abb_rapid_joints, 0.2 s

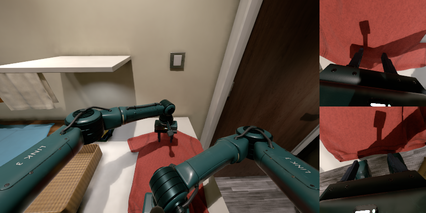R joints 73 16 -95 133 -109 93 123, 214 -18 47, -1 1 -100, -9 -100 -1, 84. L joints 84 -1 -97 59 89 -82 -125, 524 -40 46, 0 0 -100, 9 100 0, 53. Torso joints 337. Base. Head -1 31. Camera 119 -2 508, 85 -2 -52, -2 -100 0
T_ROB_R: MoveAbsJ [72.5,15.8,-95.3,133.4,-108.8,93.4,122.6], vmax, fine, tool0;
T_ROB_R: g_MoveTo 84.5;
T_ROB_L: MoveAbsJ [84.3,-0.7,-96.7,58.7,88.6,-81.6,-125.3], vmax, fine, tool0;
T_ROB_L: g_MoveTo 52.7;
Set_torso [337.3];
Set_base [0.0,0.0,0.0];
Set_head [-1.2,31.4];

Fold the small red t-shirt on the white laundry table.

T_ROB_R: MoveAbsJ [73.4,13.3,-93.6,130.3,-106.7,93.9,121.0], vmax, fine, tool0;
T_ROB_R: g_MoveTo 74.7;
T_ROB_L: MoveAbsJ [85.2,4.1,-95.9,63.0,88.6,-82.4,-123.4], vmax, fine, tool0;
T_ROB_L: g_MoveTo 49.7;
